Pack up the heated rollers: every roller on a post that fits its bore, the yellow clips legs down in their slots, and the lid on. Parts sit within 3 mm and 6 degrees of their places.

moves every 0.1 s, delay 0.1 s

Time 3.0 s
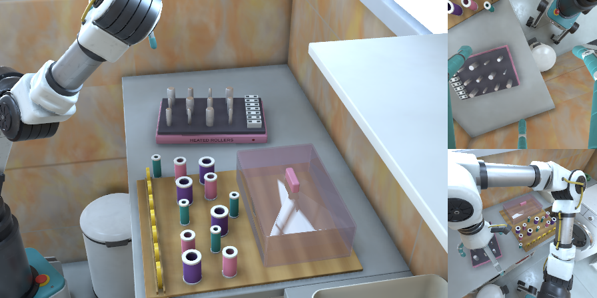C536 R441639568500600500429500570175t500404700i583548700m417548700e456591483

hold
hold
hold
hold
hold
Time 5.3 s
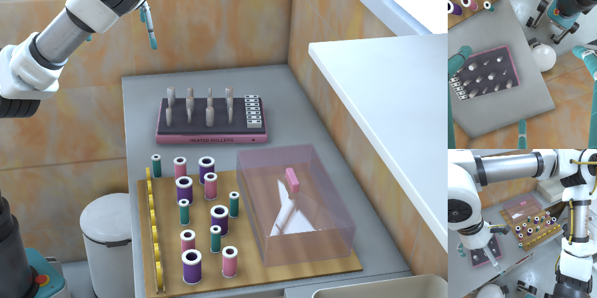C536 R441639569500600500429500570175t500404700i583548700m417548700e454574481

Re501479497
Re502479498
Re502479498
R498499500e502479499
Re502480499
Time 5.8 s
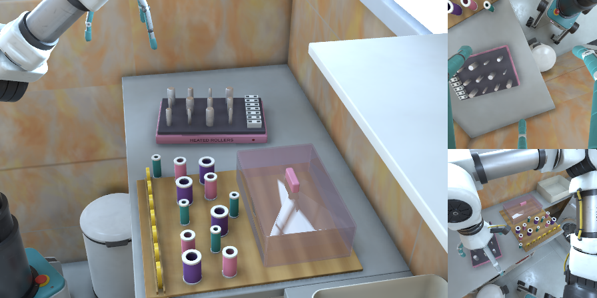C536 R441639569500600500429500570175t500404700i583548700m417548700e454564481

Re503481499
Re503481500
Re503481500
R498498500e504481501
Re504481501
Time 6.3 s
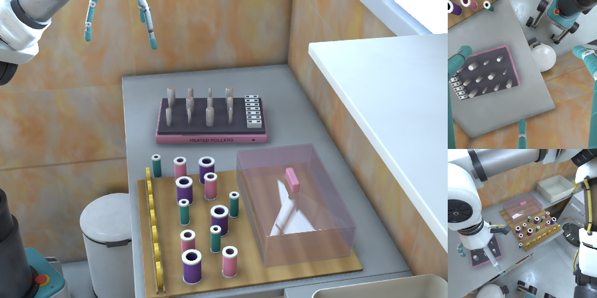C536 R441639569500600500429500570175t500404700i583548700m417548700e454555482

Re504481502
Re504482502
Re504485501
Re504488501
Re504490500
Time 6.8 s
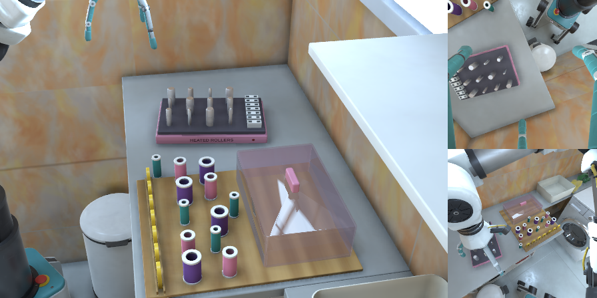C536 R441639569500600500429500570175t500404700i583548700m417548700e455547483

R498498500
Re503494499
hold
R499497500
hold
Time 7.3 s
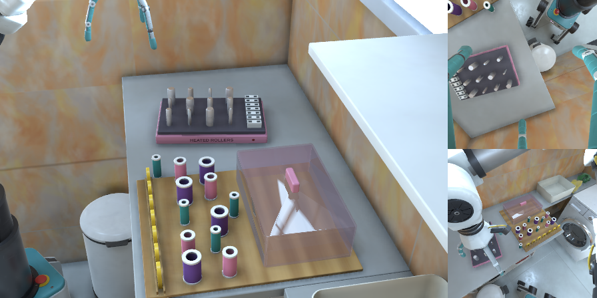C536 R441639569500600500429500570175t500404700i583548700m417548700e456543484

R499498500
hold
hold
R504502494t500504500i497498500m503498500
R509506488t500509500i492495500m508495500
R509506488t500512500i490494500m510494500
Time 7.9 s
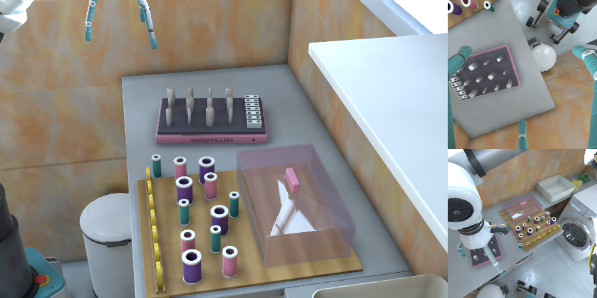C536 R441639568500600500429500570175t500405700i583548700m417548700e456543484

Rt500511500i490495500m510495500
Rt500511500i490495500m510495500
Rt500511500i490495500m510495500
Rt500511500i491494500m509494500
Rt500511500i491494500m509494500
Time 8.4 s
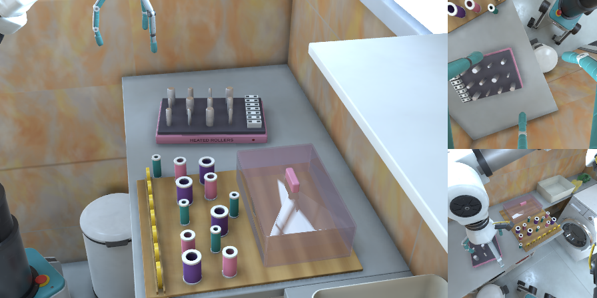C536 R444641565500600500429500570140t500424700i566538700m434538700e457545481

Rt500511500i491494500m509494500
Rt500511500i490495500m510495500
R497497500t500511500i490495500m510495500
Rt500511500i490494500m510494500
Rt500511500i490494500m510494500
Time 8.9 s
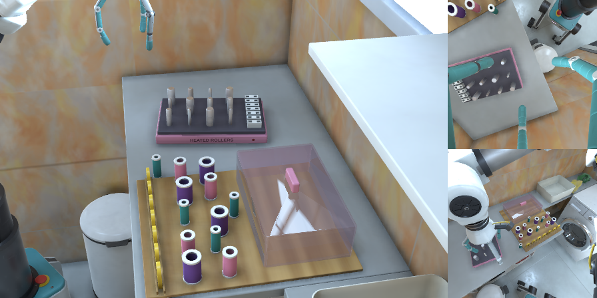C536 R444641565500600500429500570105t500442700i551530700m449530700e457545481

Rt500512500i490494500m510494500
Rt500512500i490494500m510494500
Rt500512500i490494500m510494500
Rt500511500i489494500m511494500
Rt500510498i488493498m512493498
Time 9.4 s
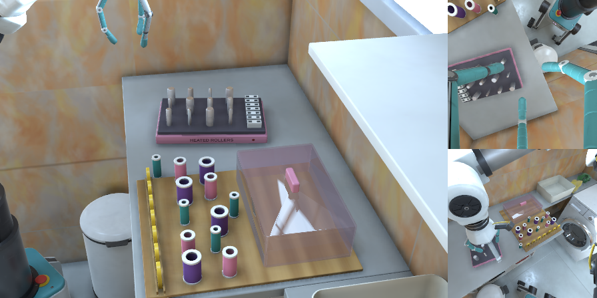C536 R443640565500600500429500570069t500460700i536521700m464521700e457544481

Rt500502500i499499500m501499500
Rt500501500i499500500m501500500
R499498500t500499501
R502498498500501499500
R506496496
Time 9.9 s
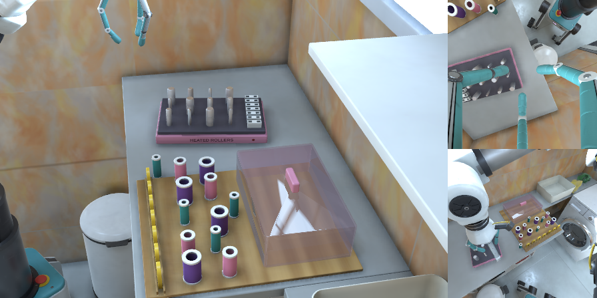C536 R444640565500600500429500570053t500468699i529517699m471517699e457544481

R510495492500502498500e498499488
R514494489500503497500e497498485
R518493486500504496500e495497482
R522492484500504496500e493497479
R525491481500505495500e492498476
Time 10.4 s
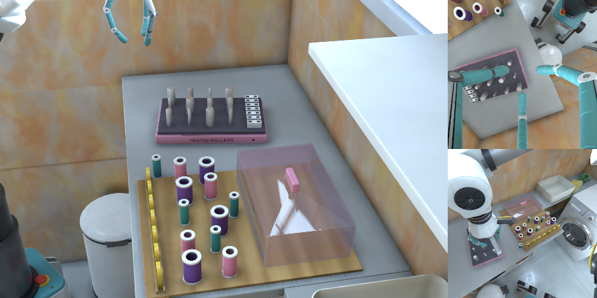C536 R449639562502600500431502573052t500468700i528517699m472517699e456543476

R528490477500506495500e490498472
R530489473500506495500e489499469
R531488470500507495500e488500467
R532488467501507495500e487502465
R532488464501508495500e486504462
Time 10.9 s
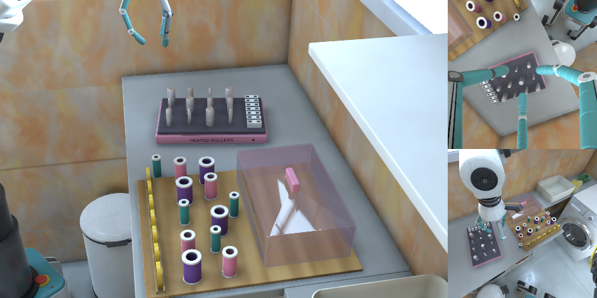C536 R461635553509600500438505578052t500468700i528517699m472517699e451542466

R532489460501508495500e485506461
R531490458501508496500e485509460
R529492456501508497500e485511460
R527495454501508498500e485515460
R525498454501508498500e485518460
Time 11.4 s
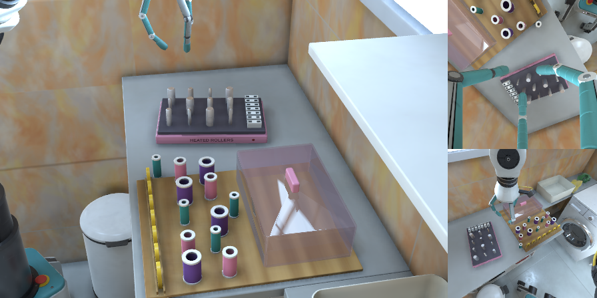C536 R475631537514599501447506585052t500468700i528517699m472517699e445544450

R523501454502508499500e486522461
R520504455502507499500e486525462
R517508456502506500500
R514512459502505501500
R511516463502504502500e492534469
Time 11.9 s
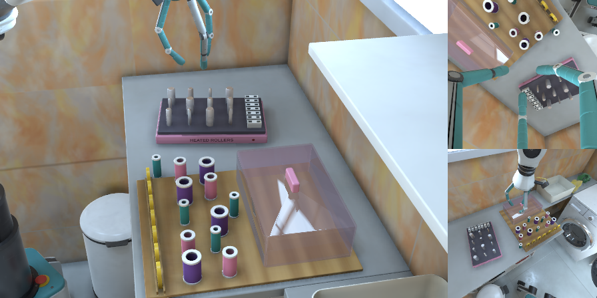C536 R486632518516599503456504590052t500468700i528517699m472517699e439553434

R508520467502503503500e494537472
R505523472502502504500e496539474
R504525477502500504500e498540478
R502527482502499504500e500540482
R501528488502497504500e502539486
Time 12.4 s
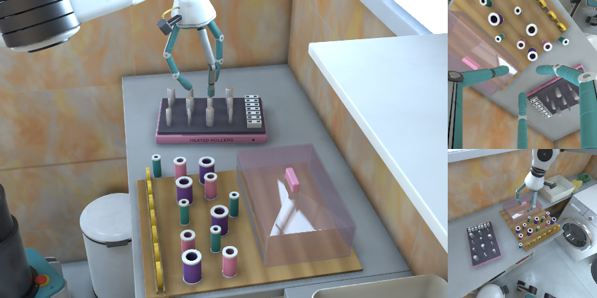C536 R489641504511599507460498592052t500468700i528517699m472517699e436567422

R499528493502496505500e504539489
R498528497502495504500e506538494
R497528502501494504500e508536497
R497527506501493504500e511533502
R496525509500492503500e511530503
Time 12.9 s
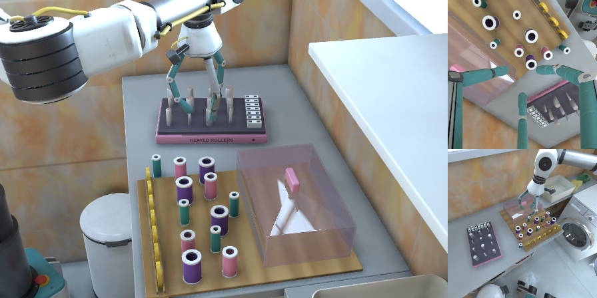C536 R489653501505599511455492589052t500468700i528517699m472517699e438583418

R497523512500492503500e512528505
R496521513499491502500e513523508
R497518514499491502500e514520510
R497516515498490501500e514517510
R498514515498490500500e515515511
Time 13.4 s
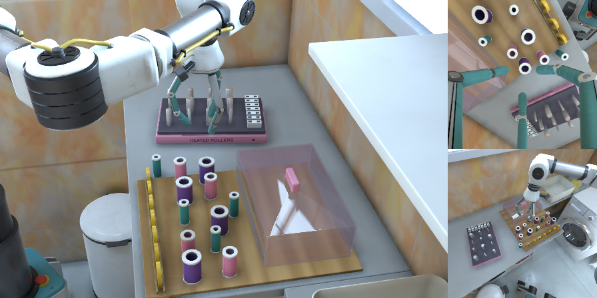C536 R488663505499599511445490583052t500468700i528517699m472517699e444595421

R498511515498491500500e514511512
R499509514497491500500e514508512
R499507513497491499500e512506512
R500506512497492499500e511504511
R500505510497492499500e509503510
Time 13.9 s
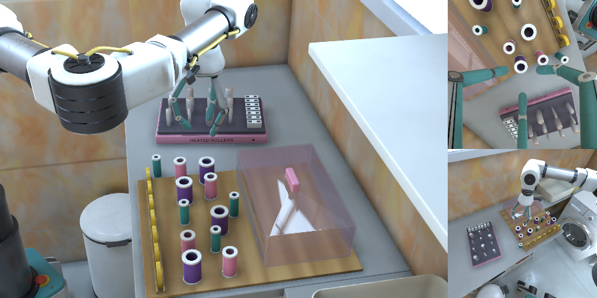C536 R488668511497600507435493575052t500468700i528517699m472517699e450599427

R500503509497493499500
R500502508497493498500
R501501507498494498500
R501500506498495498500
R500500505498496499500
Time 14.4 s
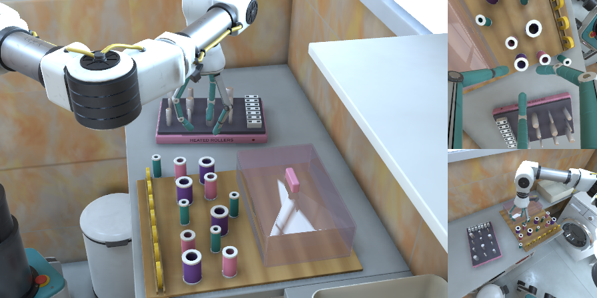C536 R489670514498600503427497568052t500468700i528517699m472517699e454600431

R500499504498497499500
R500499502498498499500e503499502
Re502498501
R499499501
hold
